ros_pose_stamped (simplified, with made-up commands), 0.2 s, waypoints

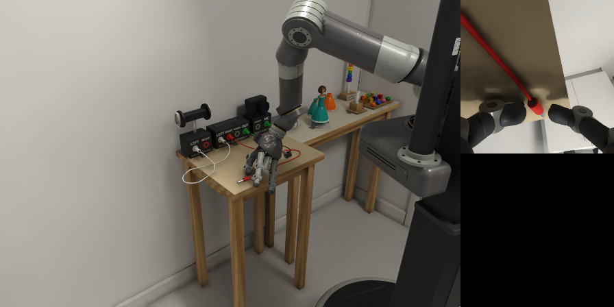R 416 402 14, -10 60 -79, -99 1 14, 24, tips 0 -25 158, 30 125 157, 0 23 160, -30 125 157. Camera -629 768 703, 85 -24 -47, -29 -96 -4
pose: {position: {x: 0.4161, y: 0.4015, z: 0.0144}, orientation: {x: -0.651, y: 0.687, z: 0.269, w: 0.179}}
gripper: {position: 0.0243}
thumb: {thumb_x: 0.0000, thumb_y: -0.0247, thumb_z: 0.1577}
index: {index_x: 0.0303, index_y: 0.1249, index_z: 0.1567}
middle: {middle_x: 0.0000, middle_y: 0.0229, middle_z: 0.1603}
ring: {ring_x: -0.0303, ring_y: 0.1248, ring_z: 0.1570}

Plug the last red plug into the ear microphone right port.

pose: {position: {x: 0.4157, y: 0.4045, z: 0.0083}, orientation: {x: -0.651, y: 0.687, z: 0.269, w: 0.180}}
gripper: {position: 0.0246}
thumb: {thumb_x: 0.0000, thumb_y: -0.0250, thumb_z: 0.1584}
index: {index_x: 0.0303, index_y: 0.1244, index_z: 0.1564}
middle: {middle_x: 0.0000, middle_y: 0.0225, middle_z: 0.1599}
ring: {ring_x: -0.0303, ring_y: 0.1243, ring_z: 0.1574}
